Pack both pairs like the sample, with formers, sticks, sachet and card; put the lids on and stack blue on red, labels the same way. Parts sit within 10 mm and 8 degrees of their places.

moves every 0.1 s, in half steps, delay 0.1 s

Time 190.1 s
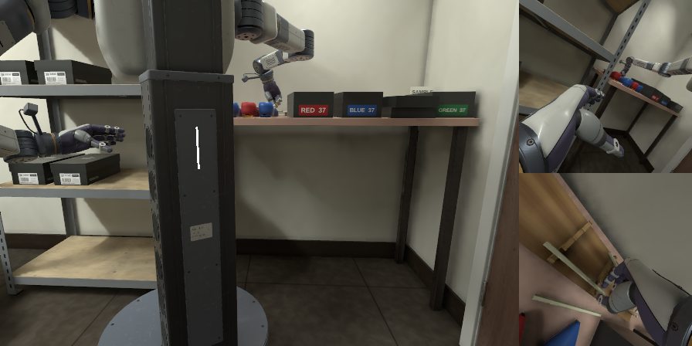C513 R517504620531589468514529595005t515532624i516561625m506543574r490540566l478539559e537445539 L393524463595523520511534407096t515512623i521394624m504394625r487393622l472396602e364497356

Rt499504500i500496500
hold
Rt500504500i501496500
Rt500504500i500495500
Rt500504500
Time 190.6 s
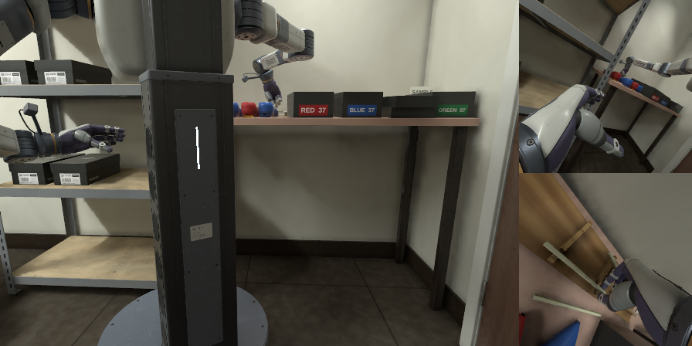C513 R517504620531589468514529595000t515536624i516557625m506543574r490540566l478539559e537445539 L393524463595523520511534407096t515512623i521394624m504394625r487393622l472396602e364497356

Rt501500500i500498500
Rt501505498i501495498m500500499
Rt501509496i502491496m500500497r500500497l501500497
R496488495500496500500t501510496
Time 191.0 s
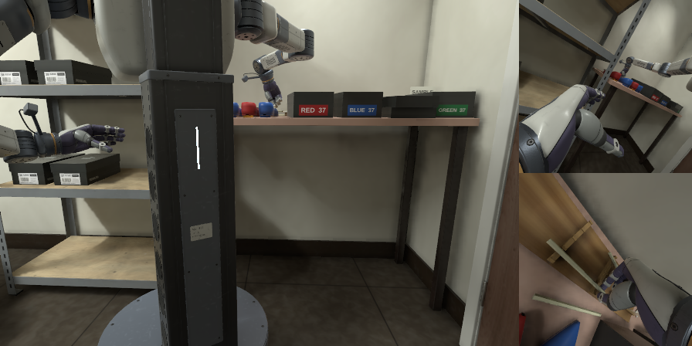C513 R517503620531589468514529595000t515537624i516555626m506543574r490540566l478539559e537445539 L393524463595523520511534407096t515512623i521394624m504394625r487393622l472396602e364497356

R491466489502492501500t500510497i501491497m500500497r500500497
R478454469504478508500m500500497r500500497l501501498
R461460445507460515500m500500497l501501498
R450468425509446519500t501509497m500500497r500500497l500500498
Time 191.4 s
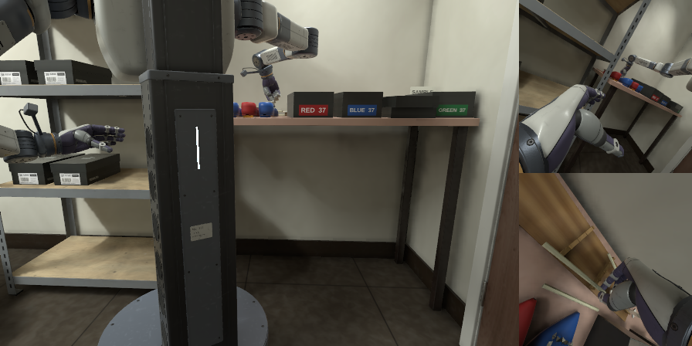C513 R513497616531591473503528596000t515538624i516555625m506544570r490540561l479540556e540443537 L393524463595523520511534407096t515512623i521394624m504394625r487393622l472396602e364497356

R445472419508442520500m500500497r500501497l500500498
R441472417505440521500
R440476418502440521500m500500497r500501497l500501498
R440480418501438523500
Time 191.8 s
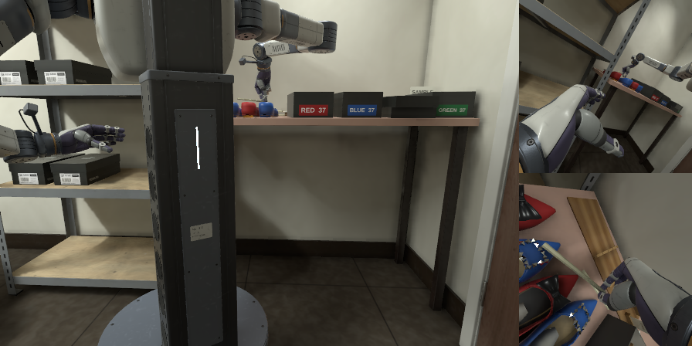C513 R502492600527596490462520590000t515538624i516555625m506544567r490541558l479540553e554441524 L393524463595523520511534407096t515512623i521394624m504394625r487393622l472396602e364497356

R442486420500440524500m500500497r500501498l500501498
R442492420497440525500
R442500420493440524500
R442504420491440523500m500501499r500502499l500501499
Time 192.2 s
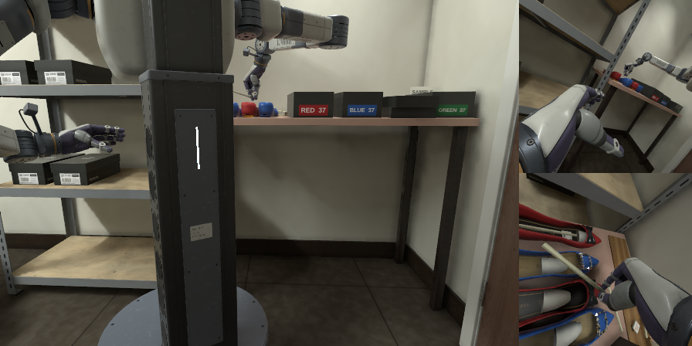C513 R490489585514599498426512567000t515538624i516555625m506544564r490542556l478541551e561440515 L393524463595523520511534407096t515512623i521394624m504394625r487393622l472396602e364497356

R441506421488440524500
R441510421487440522500
R441516424486442520500
R447520433486450517500
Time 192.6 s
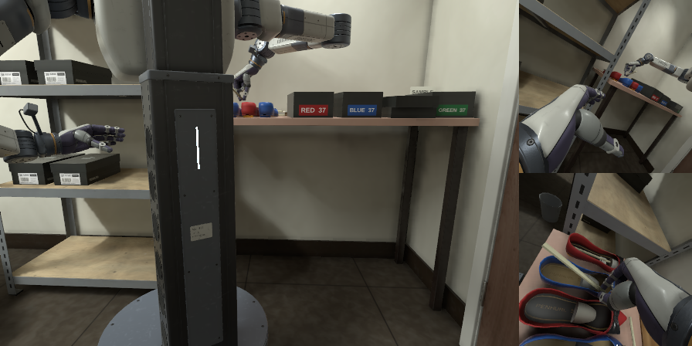C513 R478490569501600494405503531000t515538624i516555625m506545563r490543556l478542550e562439512 L393524463595523520511534407096t515512623i521394624m504394625r487393622l472396602e364497356

R458518448487462511500
R475512470491476506500
R488506486
hold
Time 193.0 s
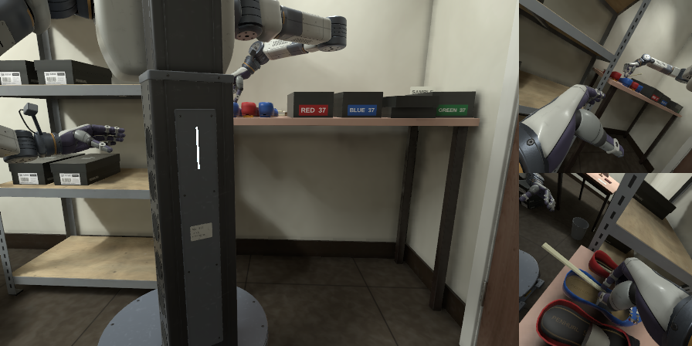C513 R471493559497599486400498507000t515538624i516555625m506545563r490543555l478542550e560440516 L393524463595523520511534407096t515512623i521394624m504394625r487393622l472396602e364497356

hold
hold
R501520498497500500500
R502538501496498499500
R500542510494498498500
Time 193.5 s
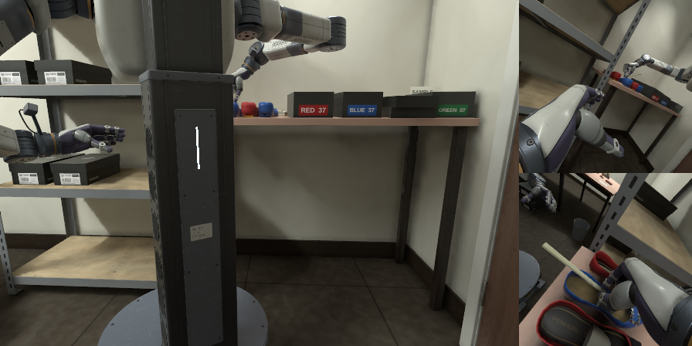C513 R470495559496599486400497507000t515538624i516555625m506545563r490543555l478542550e560441516 L393524463595523520511534407096t515512623i521394624m504394625r487393622l472396602e364497356

R499530522
R501518533
R502508538
R502504543504500501500
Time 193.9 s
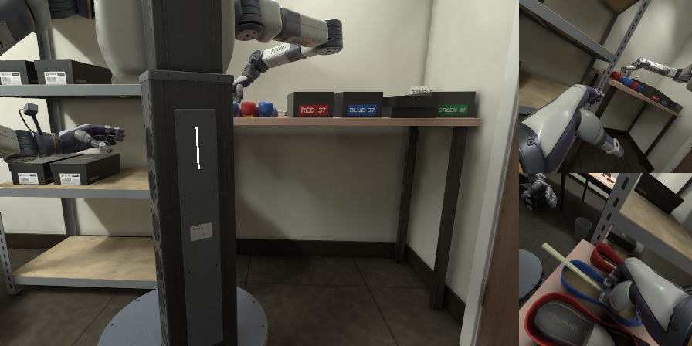C513 R471501562497598483400498506000t515538624i516555625m506545563r490543555l478542550e557442520 L393524463595523520511534407096t515512623i521394624m504394625r487393622l472396602e364497356

R502506543510500500500
R504510540517500500500
R505510535522500501500
R503508527524502500500
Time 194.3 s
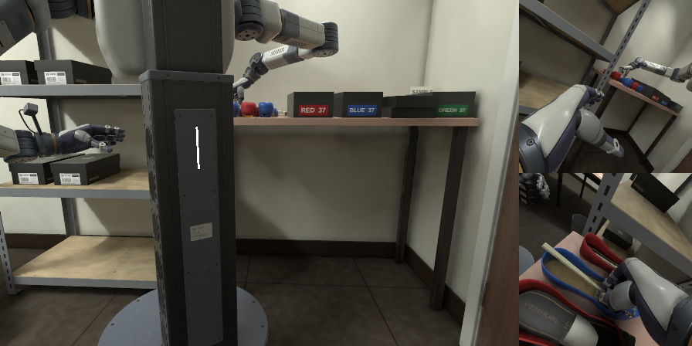C513 R471503571497599489400498506000t515538624i516555625m506545563r490543555l478542550e555444523 L393524463595523520511534407096t515512623i521394624m504394625r487393622l472396602e364497356

R502506518529504501500
R501508506537508499500
R501506496543510498500
R500504490541510497500
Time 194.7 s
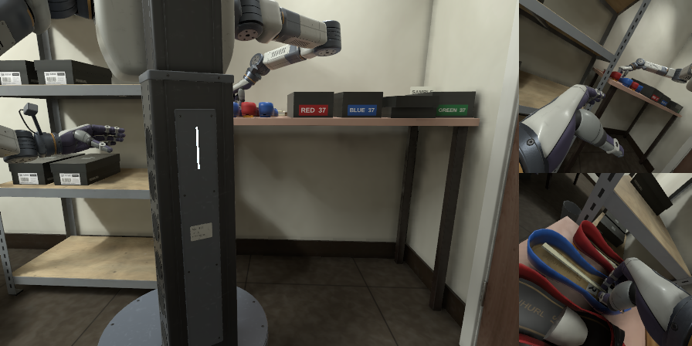C513 R472504576497600509400496508000t515538624i516555625m506545563r490543555l478542550e557443519 L393524463595523520511534407096t515512623i521394624m504394625r487393622l472396602e364497356

R499502492533508499500
R499502494520504499500
hold
hold
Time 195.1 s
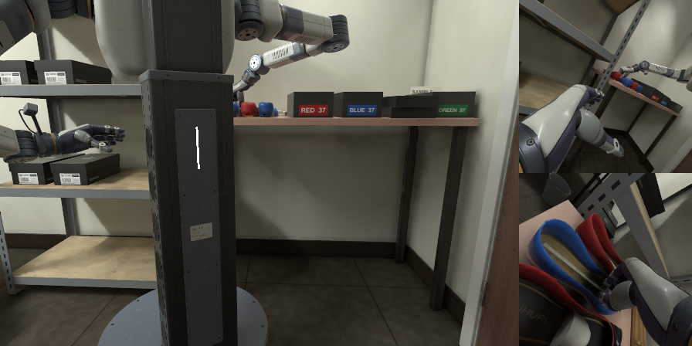C513 R471505575499595531401495513000t515538624i516555625m506545563r490543555l478542550e561441514 L393524463595523520511534407096t515512623i521394624m504394625r487393622l472396602e364497356

hold
Rt501504499i501495498
Rt500499500i500499500
Rt500498500i500502500
Rt500496500i500504500
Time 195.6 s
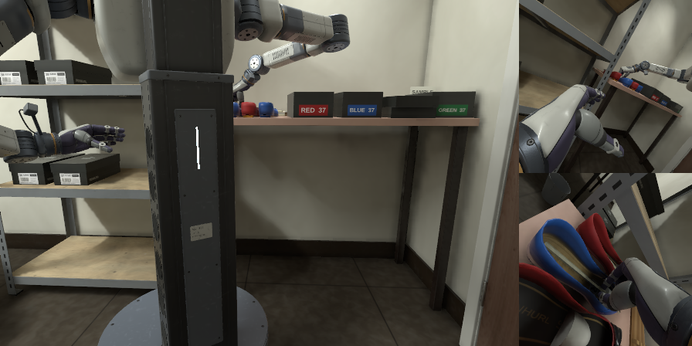C513 R472505575499595532401495513000t515537624i516555625m506545563r490543555l478542550e561441514 L393524463595523520511534407096t515512623i521394624m504394625r487393622l472396602e364497356

hold
Ri499505500
Rt500495501i499506501
hold
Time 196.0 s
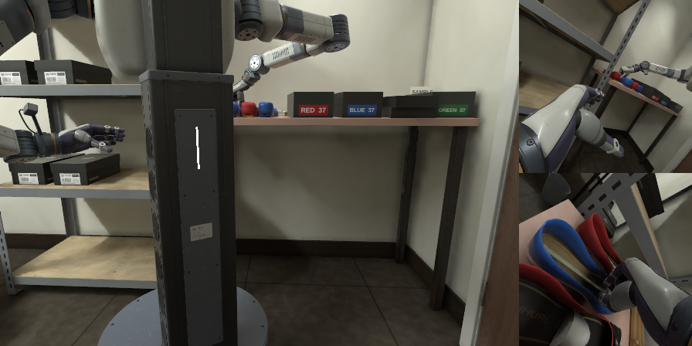C513 R472504575499595532401495513000t515537623i517555625m506545563r490543555l478542550e561440514 L393524463595523520511534407096t515512623i521394624m504394625r487393622l472396602e364497356

Rt500494500i499507501
Ri498508501
R500492500t500493501
R500472500t500492502i498509502
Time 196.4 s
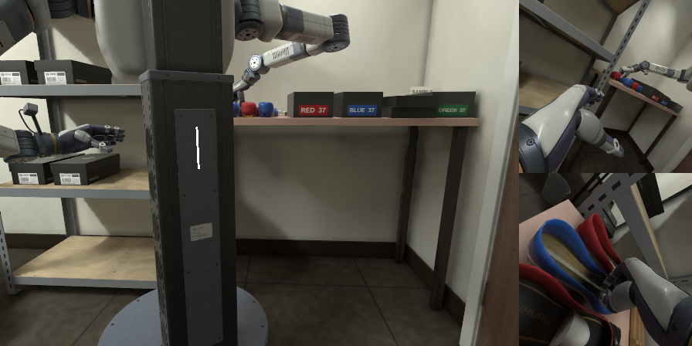C513 R472504575499595532401495513000t514537623i516555624m506545563r490543555l478542550e561440514 L393524463595523520511534407096t515512623i521394624m504394625r487393622l472396602e364497356

R499456502t501493502i499508502
R499450502t500499501i499502501m500500502r500499501l500499501
R498464499t500503500i500498500m500500504r500499502l501497503
R500482500i500496499m500499504r500498506l500499504
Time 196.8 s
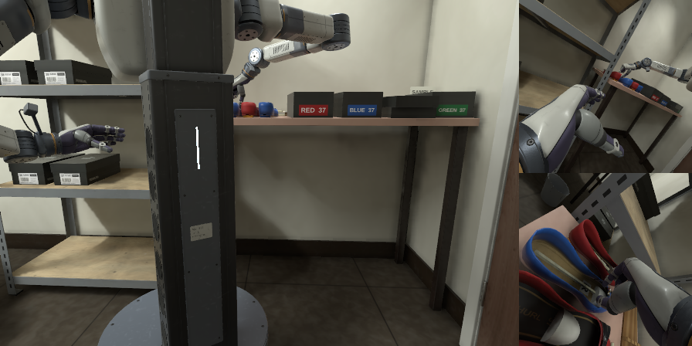C513 R472497575499595532401495513011t515529625i515565626m506545563r490543556l478542551e562440513 L393524463595523520511534407096t515512623i521394624m504394625r487393622l472396602e364497356

R500496500m500499507r500499504l501498504
Ri500498499m500499506r500498506l501499505
Rm500501504r500499505
R502496501t501494500i500506500m500500502l500500504
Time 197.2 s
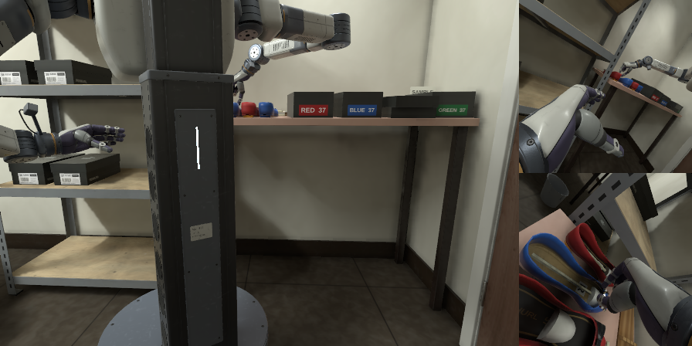C513 R472495575499595532401495513005t514533624i515561625m506543570r490541561l479539556e562439512 L393524463595523520511534407096t515512623i521394624m504394625r487393622l472396602e364497356

R507476505499504502500t501489500i500511500m500500502l500500502
R518454516497510500500r500500501
R548456539492522501500t500494500m500500502
R576474562487536501500
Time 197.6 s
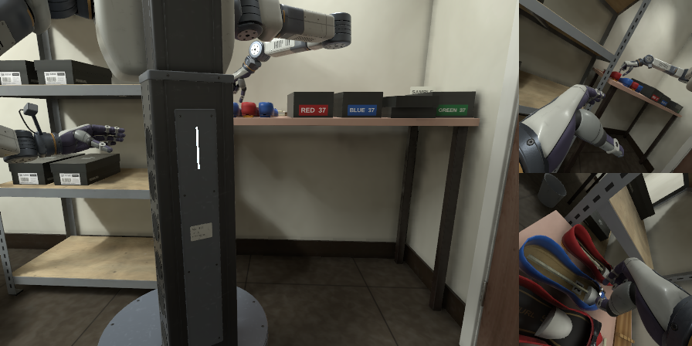C513 R473490577500595531401495516018t515524624i516570625m507544573r490540565l479539559e563439512 L393524463595523520511534407096t515512623i521394624m504394625r487393622l472396602e364497356

R596486575484544501500
R599488578485546504500
R601488579487548505500
R599488578487546505500
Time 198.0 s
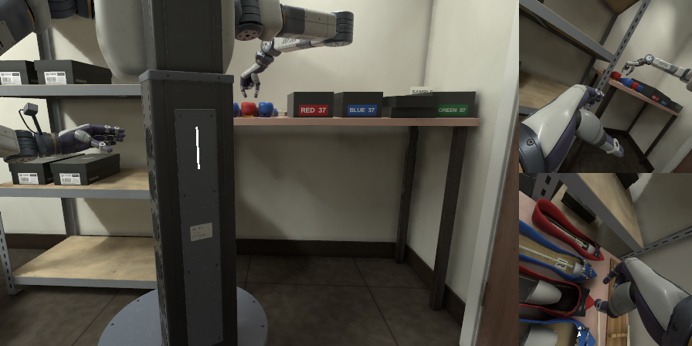C513 R490486590505598521409496542021t515522624i515572625m507544574r490540566l479539559e564438510 L393524463595523520511534407096t515512623i521394624m504394625r487393622l472396602e364497356

R599488578487546505500
R599488578487546508500
R599488578487546508500
R598492577489546509500
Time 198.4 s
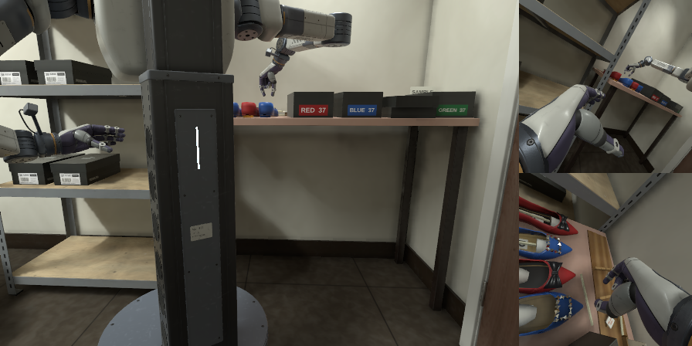C513 R510484605505599509428498569021t515522624i515572625m507544574r490540566l479539559e562439512 L393524463595523520511534407096t515512623i521394624m504394625r487393622l472396602e364497356

R585518567491540509500
R569546554494532505500
R546558535496520502500
R526552519499512502500
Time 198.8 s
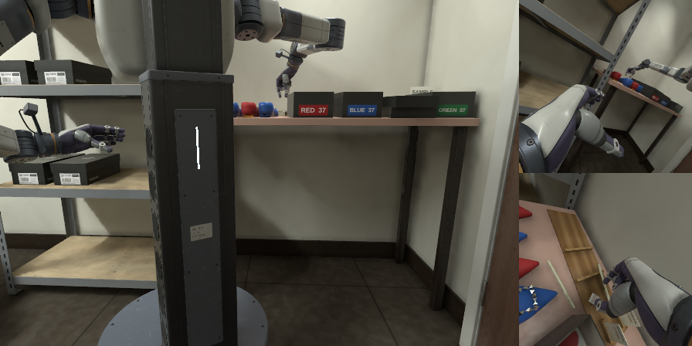C513 R528487618500600501450500586021t515522624i515572625m507544574r490540566l479539559e558441518 L393524463595523520511534407096t515512623i521394624m504394625r487393622l472396602e364497356

R508530506
R502510501
hold
hold
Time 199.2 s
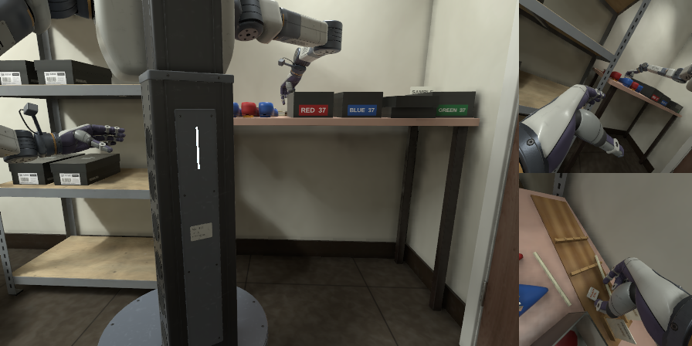C513 R531494621499600500454500589021t515522624i515572625m507544574r490540566l479539559e557442520 L393524463595523520511534407096t515512623i521394624m504394625r487393622l472396602e364497356

R499528502
R498550503500498500500
R496556502
R499542502
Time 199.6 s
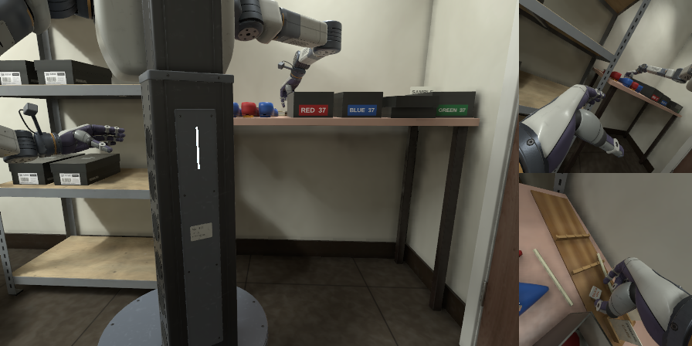C513 R531498621500600500454500589021t515522624i515572625m507544574r490540566l479539559e557443520 L393524463595523520511534407096t515512623i521394624m504394625r487393622l472396602e364497356

R500522500
R500508500
hold
hold
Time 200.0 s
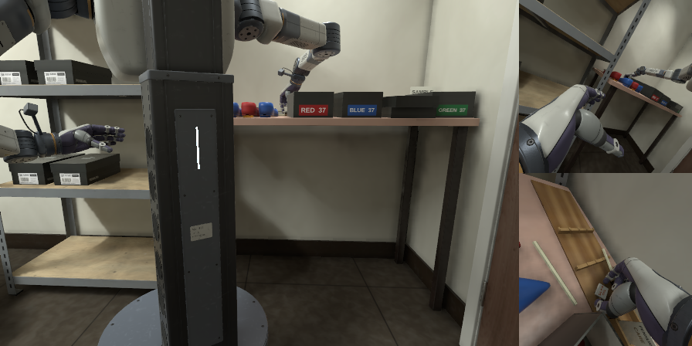C513 R531504621500600500453500589021t515522624i515572625m507544574r490540566l479539559e556444521 L393524463595523520511534407096t515512623i521394624m504394625r487393622l472396602e364497356

Rt500506500i500496500
hold
Rt500506500i500496500
Rt500499500i500496500
Rt500498500i500496500
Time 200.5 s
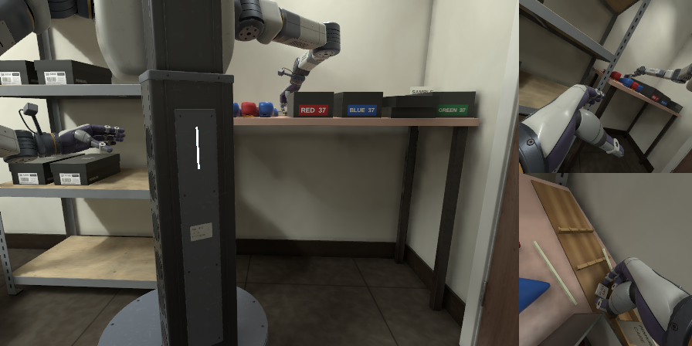C513 R531504621500600500453500589015t515526625i516568625m507544574r490540566l479539559e556444521 L393524463595523520511534407096t515512623i521394624m504394625r487393622l472396602e364497356

Ri500496500
Ri500496500
Ri500495500
Ri500495500
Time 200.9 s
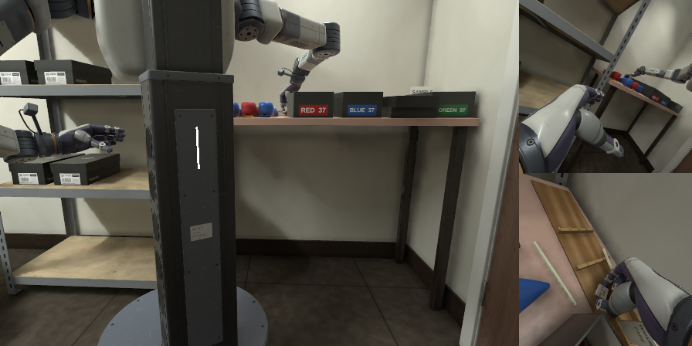C513 R531504621500600500453500589015t515524625i516564625m507544574r490540566l479539559e556444521 L393524463595523520511534407096t515512623i521394624m504394625r487393622l472396602e364497356

Rt500504499i500498499
Rt500510498i500495498m500500498r500500499l500500499
Rt501512497i501493497m500500497r500500497l501500497
R504484498500502500500
